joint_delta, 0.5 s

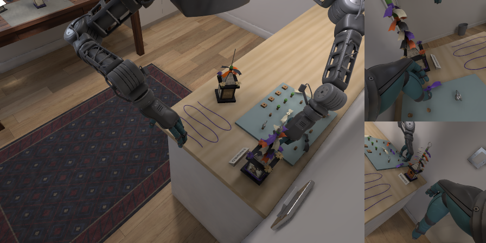R joints -24 55 23 122 76 -68 -26, 412 -385 1016, 1 0 -100, 78 63 0, 96, tips 15 -12 123, 21 106 124, 4 106 125, -13 107 122. L joints 73 26 -105 73 112 -42 -28, 522 34 881, -31 -1 -95, -41 91 12, 28, tips 14 -25 125, 23 -68 126, 6 -68 125, -10 -40 66. Torso joints 450. Base. Camera 815 -533 1612, -55 28 -79, 43 90 1

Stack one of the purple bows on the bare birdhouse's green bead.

R500500500500501500500500t500500500r500500500 L482485503461491523512499t500500500i500500500m500499500r500500500 B500500500
